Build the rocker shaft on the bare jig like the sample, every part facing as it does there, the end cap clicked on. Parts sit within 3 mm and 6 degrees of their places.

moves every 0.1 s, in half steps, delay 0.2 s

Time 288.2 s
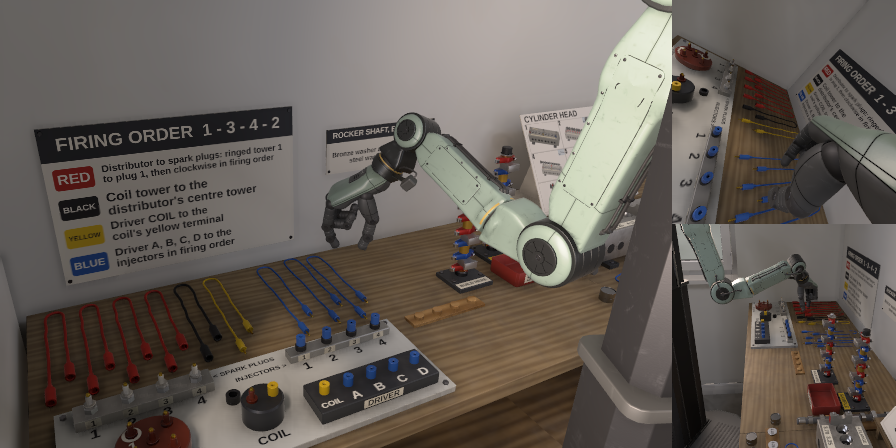C524 R504627502501599510400500506021t519528649i520584650m508552590r487548579e585592433

R440536422513466504500
R440538422512468503500
R440538422511468505500
R440536420513466506500
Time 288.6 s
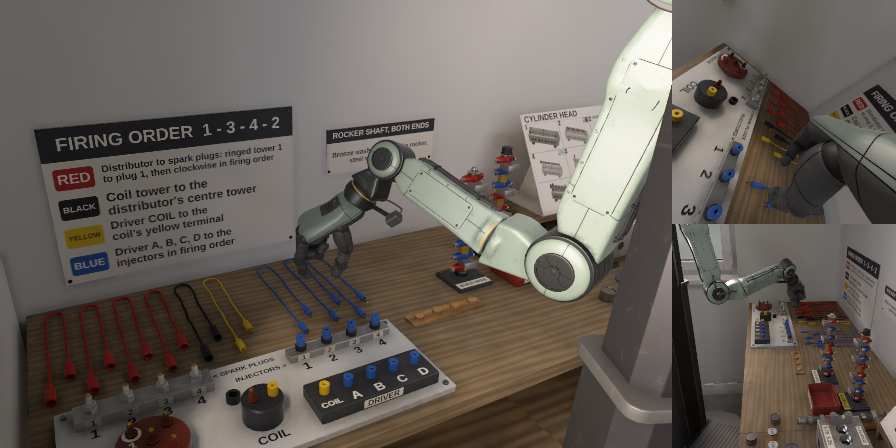C524 R491635485497598521402501481021t519528649i520584650m508552590r487548579e585593427

R440536420513466506500
R441538422512468508500
R441538422512468510500
R441536422512466510500
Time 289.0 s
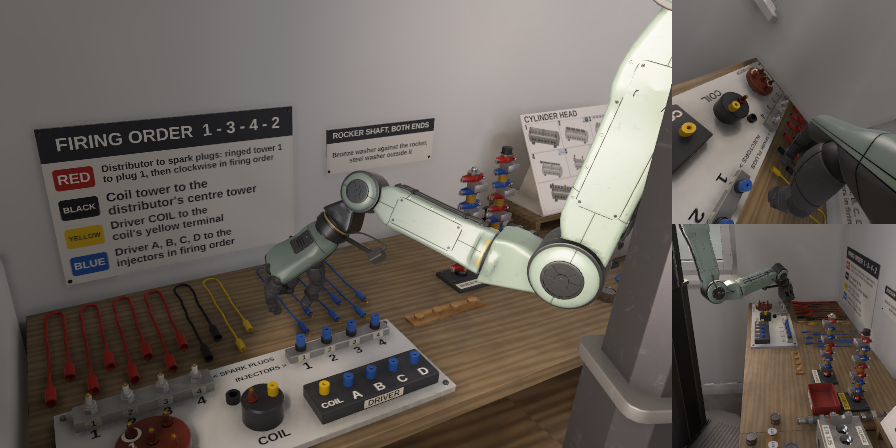C524 R477643468487595529410501457021t519528649i520584650m508552590r487548579e583593425

R440536422509466511500
R442534429509468511500
R450532435507472510500
R462522451504480507500
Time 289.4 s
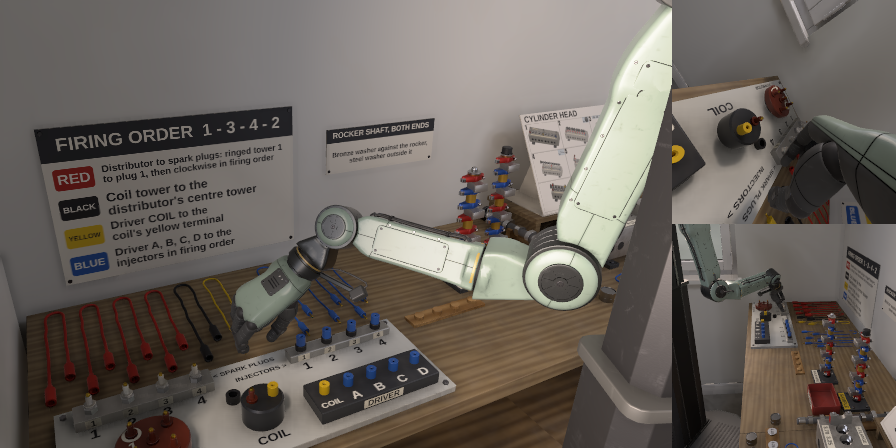C524 R464651450473591533424501435021t519528649i520584650m508552590r487548579e579592424

R475514470503486505500
R489506488
R497500497499498502500
hold
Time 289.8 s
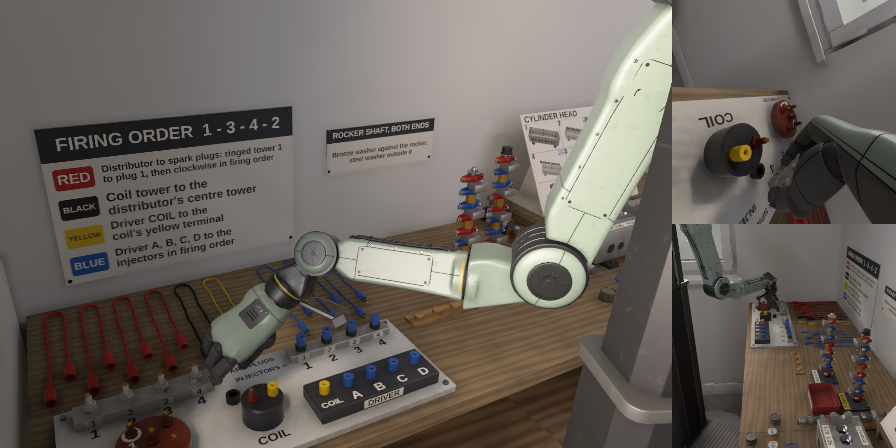C524 R456656441465588532433501425021t519528649i520584650m508552590r487548579e575592423

hold
hold
R502518499
R506536495
R506540493
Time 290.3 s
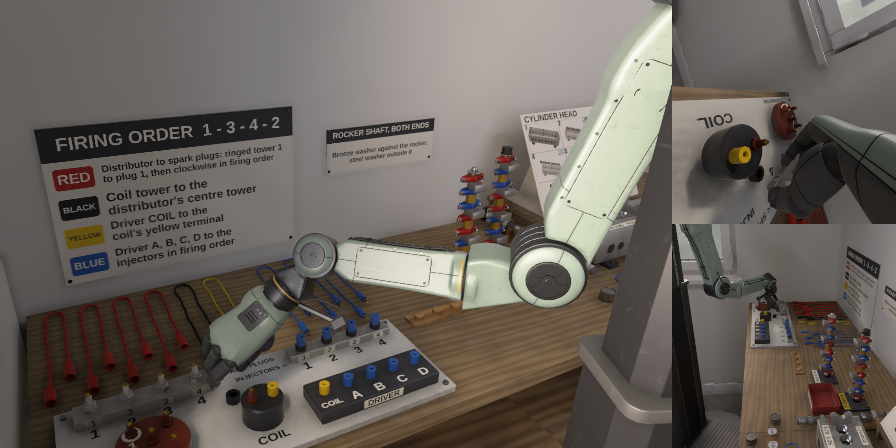C524 R456656441464588532434500425021t519528649i520584650m508552590r487548579e575592423

R504536495t500503500i500499500
R503530497t500506500i500496500
R502524499
R502514499t500505500i500495500
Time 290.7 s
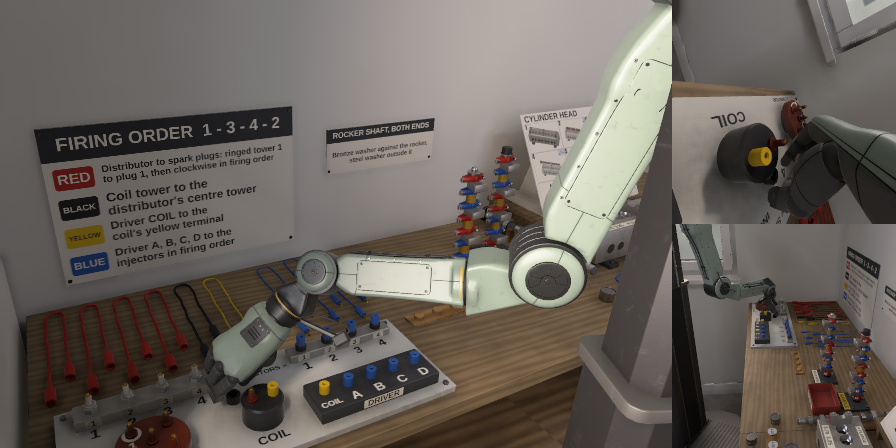C524 R457664439464588532434500425020t519529649i520584650m508552590r487548579e574592423

Rt500504500i500495500
R502504501500500500500t500504500
Rt500504500i501494500
Rt500504500i501493500
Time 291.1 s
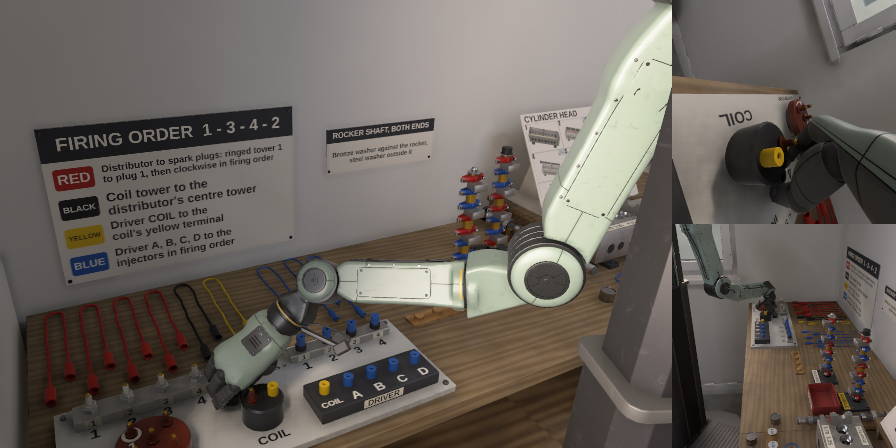C524 R457666439464587532434500425012t519535649i520580650m508552590r487548579e574591423

Rt500499500i500496500
Rt500503499i501494498m500500499
Rt501507498i502491497m500500497r500500497
R502504501t501511497i502489496m500499496r500500496
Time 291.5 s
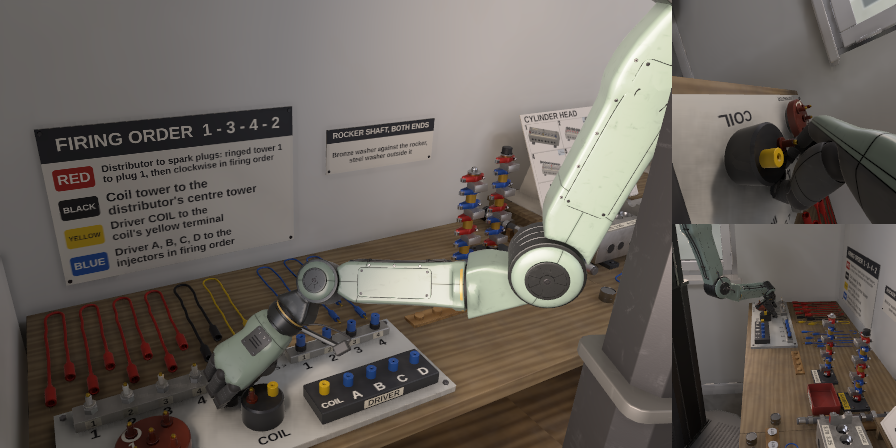C524 R457666439463587532434499425010t519537649i520578651m508552590r487548579e574592423

R502490501m500500496
R502472501m500500496r500500497
R500456500t501507498i501493498m500500496r500500497
R500452500t500504499i500496499m500500496r500500497
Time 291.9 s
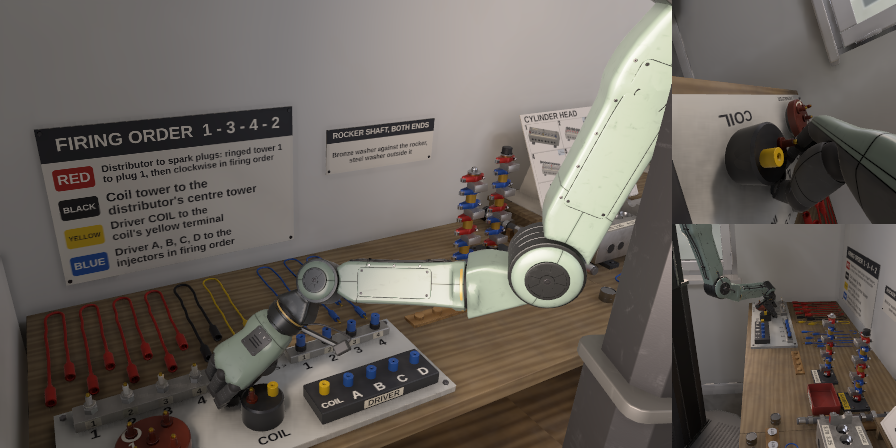C524 R457665439464588532434500425007t519538648i521576650m508552585r487548576e575592423

R500454500m500500496r500501497
R500464500m500501497
R500480500m500501499r500501499
hold
